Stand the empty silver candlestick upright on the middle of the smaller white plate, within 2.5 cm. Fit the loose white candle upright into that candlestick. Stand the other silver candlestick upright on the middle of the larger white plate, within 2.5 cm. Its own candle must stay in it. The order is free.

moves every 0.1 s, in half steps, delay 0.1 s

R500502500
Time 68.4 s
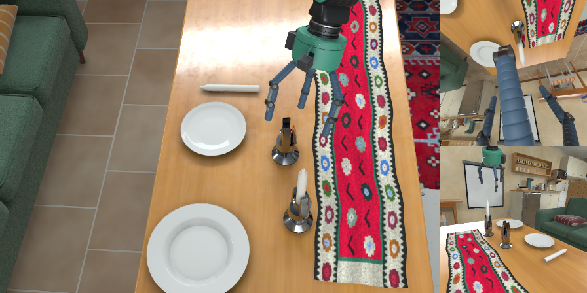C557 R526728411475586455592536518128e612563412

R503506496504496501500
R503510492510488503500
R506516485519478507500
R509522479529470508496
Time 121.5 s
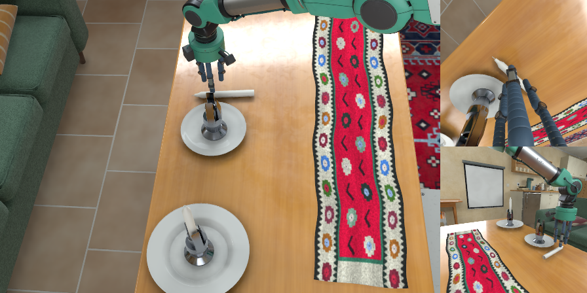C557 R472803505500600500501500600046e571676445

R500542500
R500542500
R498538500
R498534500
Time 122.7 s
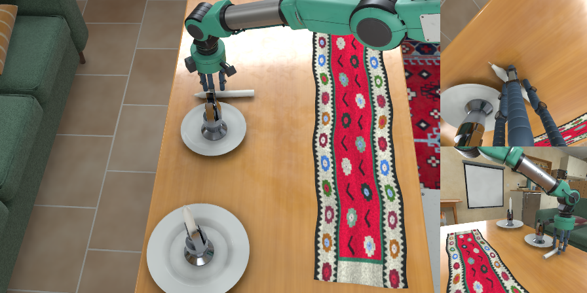C557 R471815505500600500501500600044e571688445

R500502500500500500490
R500502500500500500490
R500502500500500500490
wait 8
R500484500
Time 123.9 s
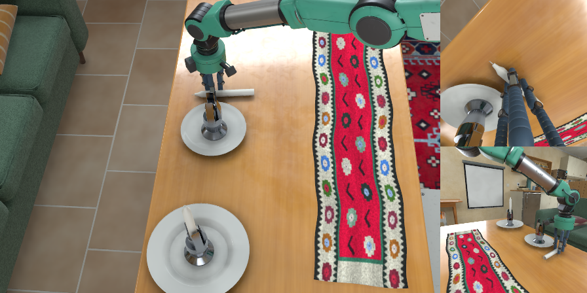C557 R472815505500600500501500600031e570687445

R498464500500502502500
R498448498503502506500e476352513
R501450492507504511500
R504442488508504513500
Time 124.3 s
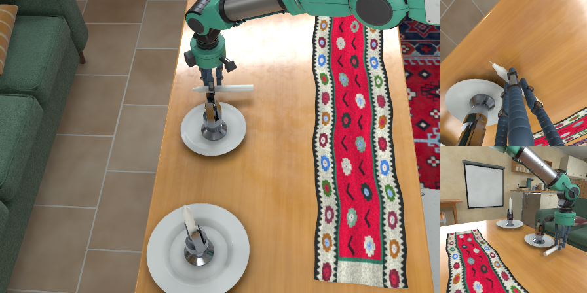C557 R471808505497600502503498600031e568675446

R504434486510504517500
R502444484511506522500
R505438478512508528500
R503432476514510532500
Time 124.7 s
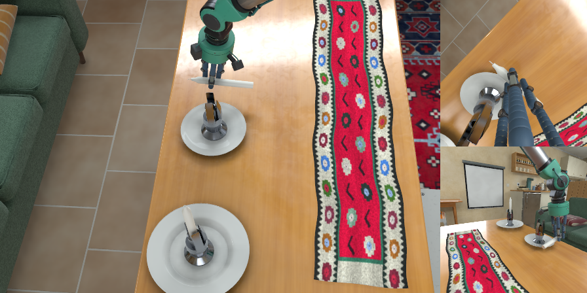C557 R472794502481597511508490599031e569643444

R504434472514510534500
R503442474512506530500
R502462484508504519500
R501482492505502511500
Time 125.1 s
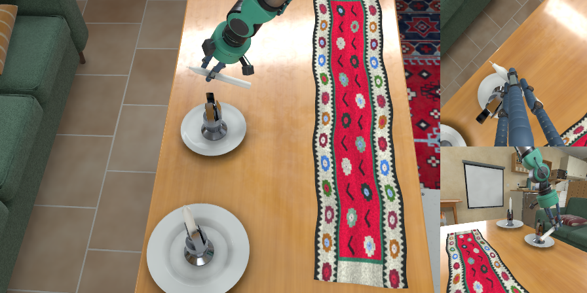C557 R472780496459589523517483597031e575621438

R503484496503502508500
R501482494503502510500
R497482490503502510500
R500484488503502510500
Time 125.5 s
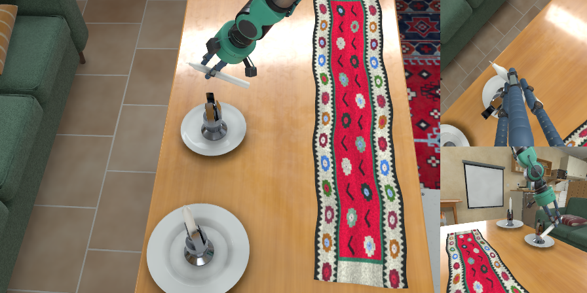C557 R473776495453585526520482596031e577616436

R501482490503500510500
R501484490503500510500
R501480490502500512500
R503456478505502525500
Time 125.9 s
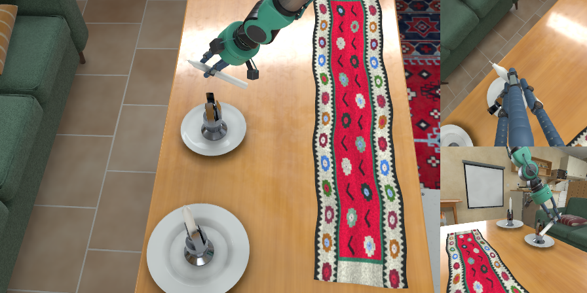C557 R473772492447580529523481595031e581614433

R501424462509504540500
R504408454512504548500
R504414456510504550500
R504424456510502550500
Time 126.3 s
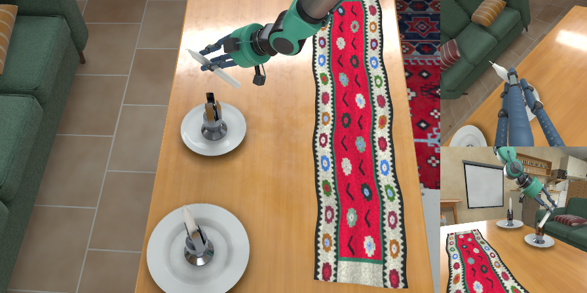C557 R473755484427559535531483594031e586605428

R502430456509502552500
R501446462507502551500
R503460466505502551500
R502478472504502549500
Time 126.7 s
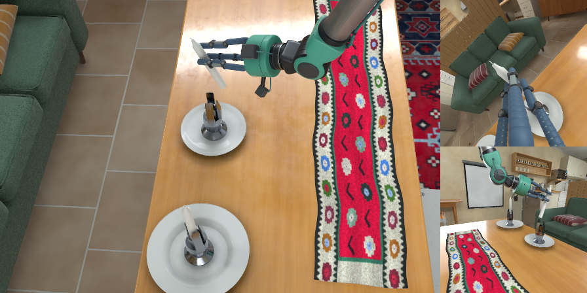C557 R474740475412527539538490592031e589605422

R501498476504502545500
R502514484504500533500
R501528492502500518500
R500522498
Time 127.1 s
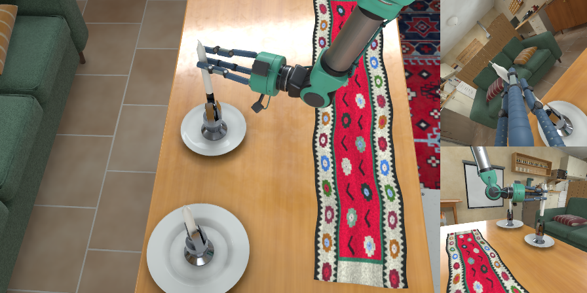C557 R474740470408502540540499592031e586620421

Re436484528
Re440472528
hold
hold
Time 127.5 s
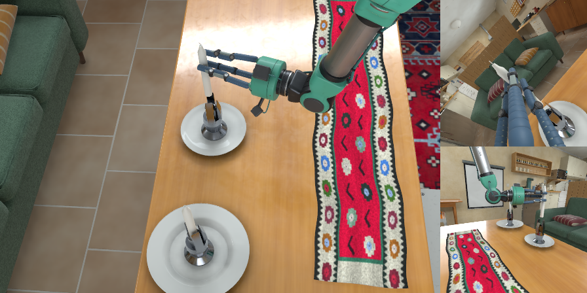C557 R474742470408500540540500592031e584624421

R502512500
R502524500
R500532500
R500534500
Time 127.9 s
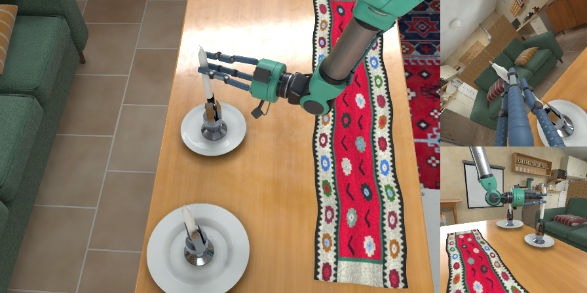C557 R474745470408500540540500592031e584626422

R500536500
R500536500
R502534500
R502528500
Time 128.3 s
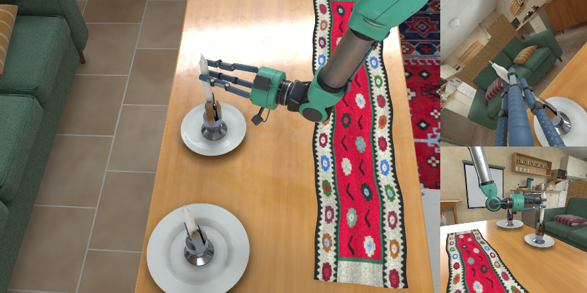C557 R474753470408500540540500592031e582633422

R500516500
hold
hold
hold
R500504498
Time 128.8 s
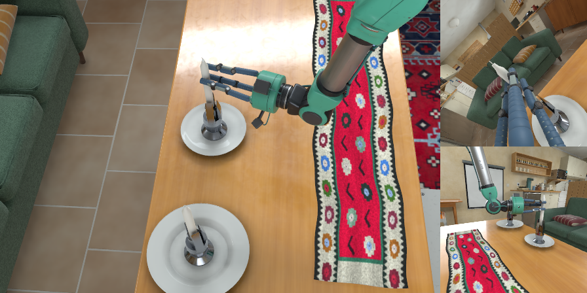C557 R474755470408500540540500592031e581636423

R501506496
R501508496
R500512498
R500514500
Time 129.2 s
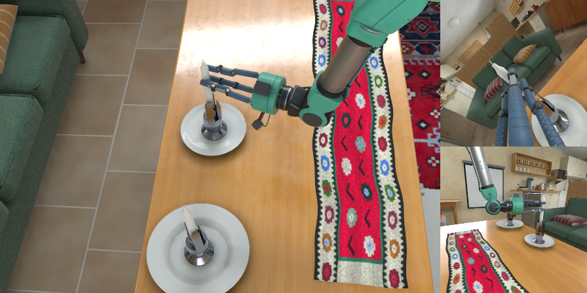C557 R474757470408500540540500592031e581637422

R500514500
R500502500
hold
hold
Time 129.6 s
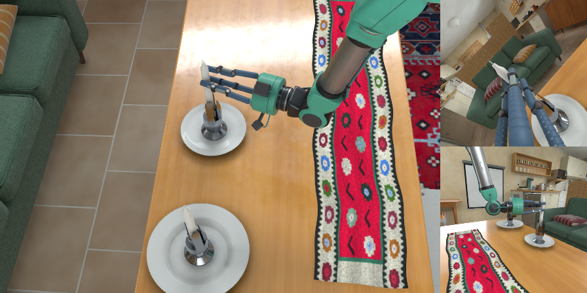C557 R474757470408500540540500592031e581638423

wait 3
R500504500
hold
R500506500
R500508500
hold
R500508498
R500508500
hold
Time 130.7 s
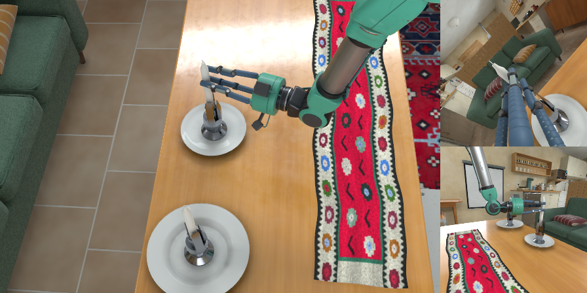C557 R474757470408500540540500592031e581638423

hold
R502506500
hold
R502508498
R501508496500500500500
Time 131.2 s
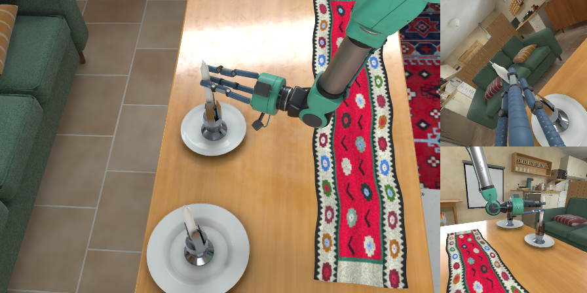C557 R474757470408500540540500592031e581638423

hold
R498508498
R496508499
hold
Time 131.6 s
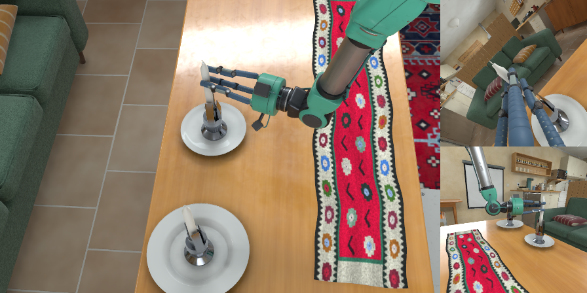C557 R474757470408500540540500592031e581638422

R498508500
R498508502
R500506502
R502506502
R502506502
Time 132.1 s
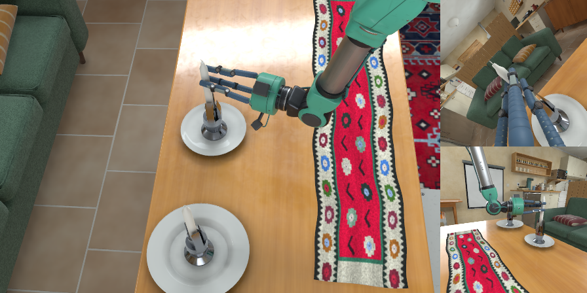C557 R474757470408500540540500592031e581638423

R504506503
R504508503
R504508501
R504508499
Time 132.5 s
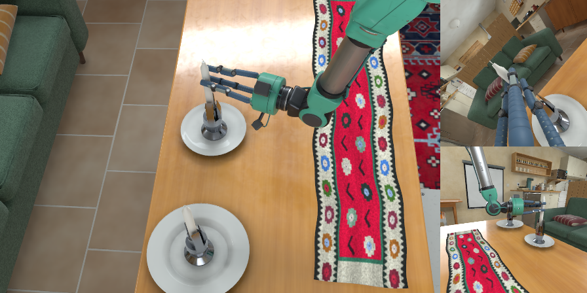C557 R474757470408500540540501592031e581638423

hold
R504508497
R506508497
R505510495
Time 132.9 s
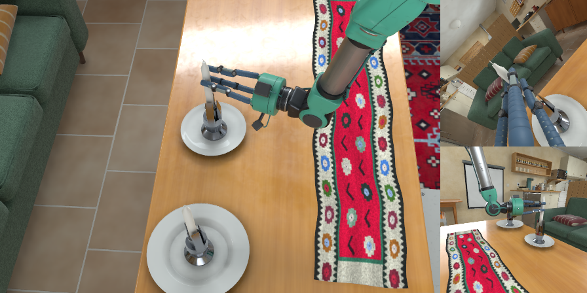C557 R474757470408499540540501592031e581639423

hold
R501510494
hold
hold
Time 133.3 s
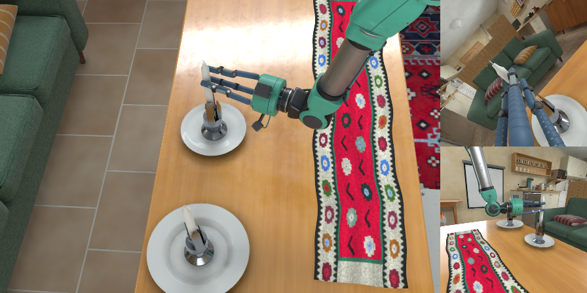C557 R474757469408498540540500592031e581639422

R501510496
R499510496
R499510496
R499510496
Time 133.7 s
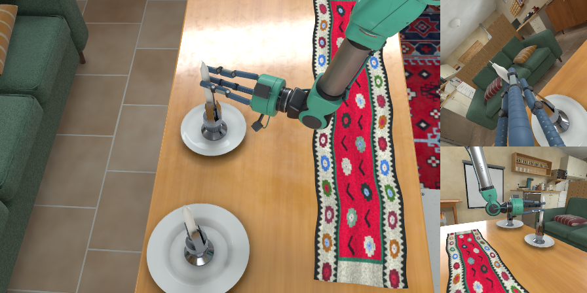C557 R474757469408499540540499592031e581639422

R498510498
R498510500
R496510499
R500502498
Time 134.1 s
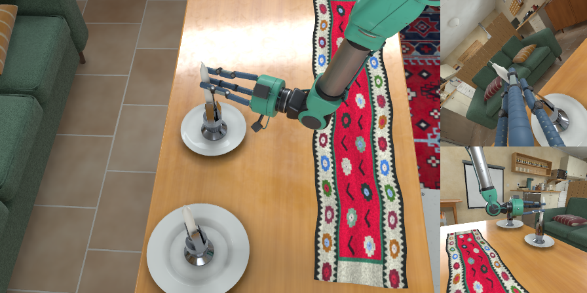C557 R473758469408500540540500592031e581639422

R502502498500500500500
R502506500
R500510500
R500512500502500500500
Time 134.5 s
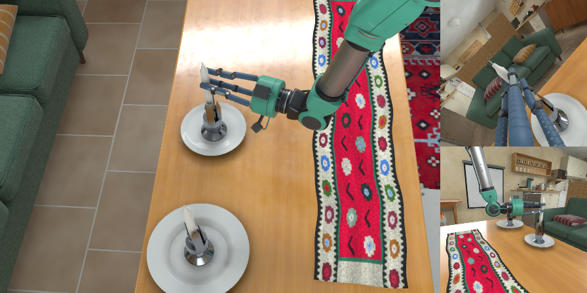C557 R474759469408500540540500592031e580639422

R500514500
R502514500
R500512500
R500512500
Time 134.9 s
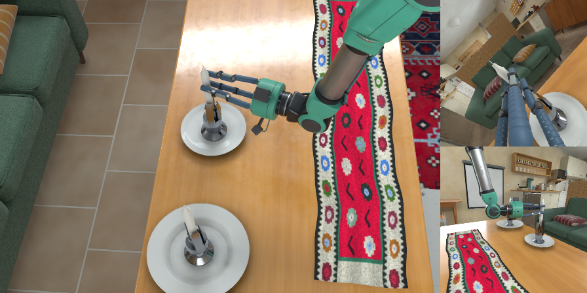C557 R474761469408499540540499592031e580642422

R500512500
R500512500
R500512500
R500510500
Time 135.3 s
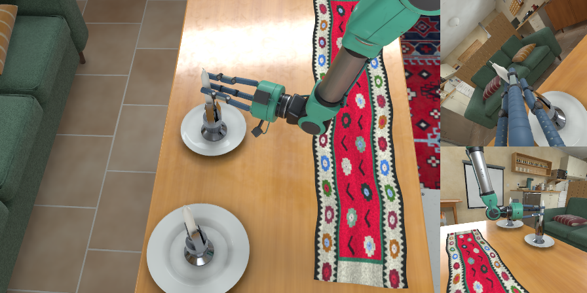C557 R474764469408499540540499592031e580644423

R500510500
R500512500
R502514500
R502514500498500500500
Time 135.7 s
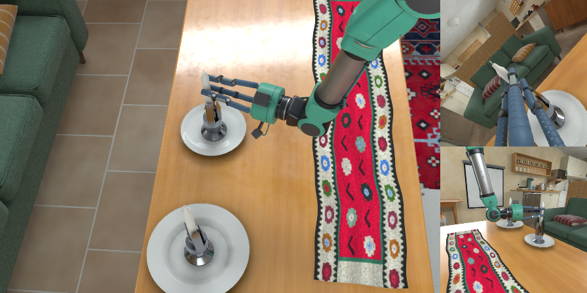C557 R473766469408499540540499592031e579646423

R500514500
R500516498
R502516498
R504516499500500498500
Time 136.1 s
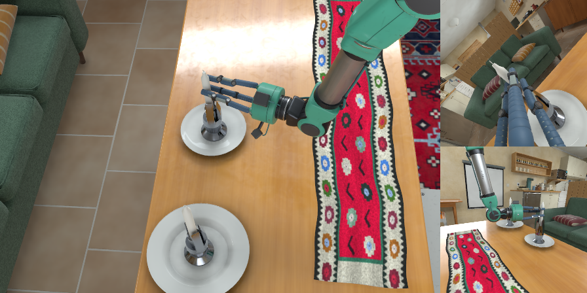C557 R473766469408499540540500592031e579647423

R504514499
R502514498499500496500
R502512498
R500502500500500500500
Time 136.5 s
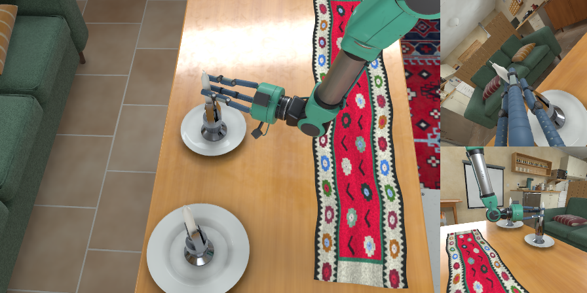C557 R473766469408500540540500592031e579647423

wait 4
R500504500500500500525
hold
hold
hold
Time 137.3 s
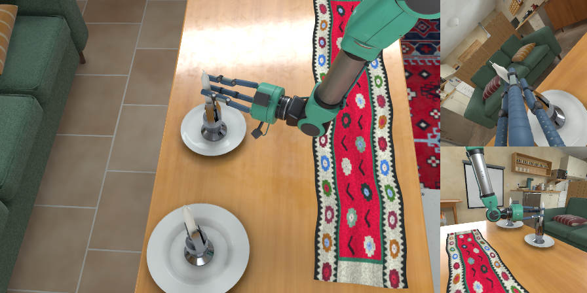C557 R473766469408500540540500592031e579646423

hold
hold
R504500499
R519502494
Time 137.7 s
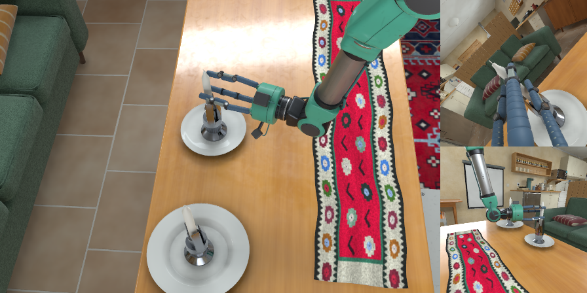C557 R473766469408500540540500592056e579647423

R534502488500500500504
R549498480499500496500
R558492475494500487517
R562484474489500474500
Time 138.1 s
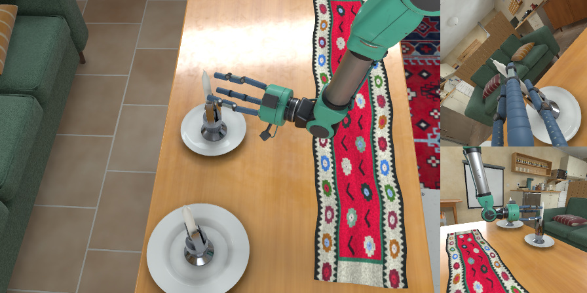C557 R480766467408501540540500592056e581643422

R562476474485500464529
R564470472481500459500
R562472472482500457507
R550478476487500464500
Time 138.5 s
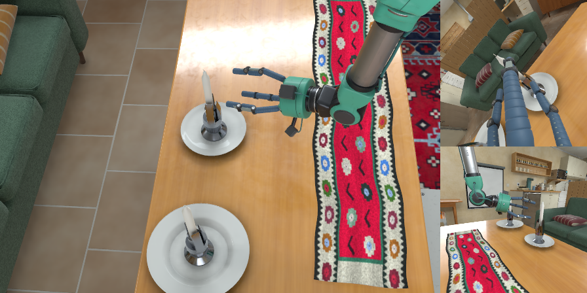C557 R494760460412527538540500592085e588618419

R535486482491500475500
R517496492494500487500
R504498499
hold
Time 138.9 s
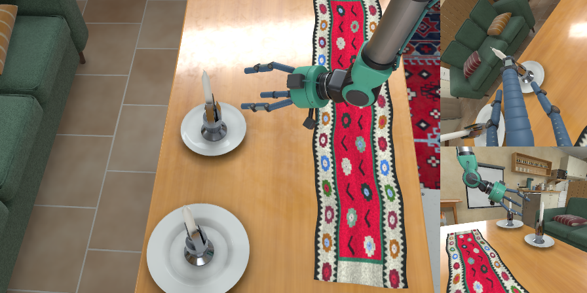C557 R503757457419546536540500592090e594601416

hold
hold
hold
hold
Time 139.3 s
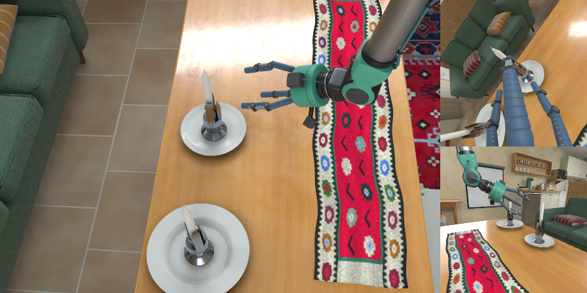C557 R503757457419546535540500592090e594600416

hold
hold
hold
hold
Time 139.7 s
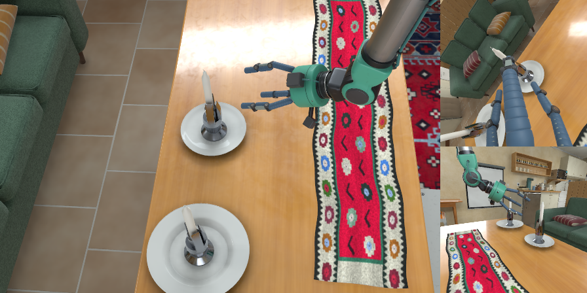C557 R503757457419546535540500592090e594600416

hold
hold
hold
hold
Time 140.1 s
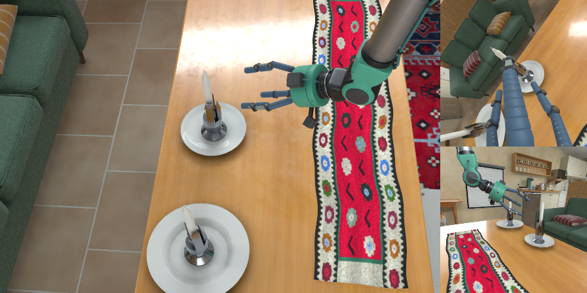C557 R503757457419546535540500592090e594600416

done
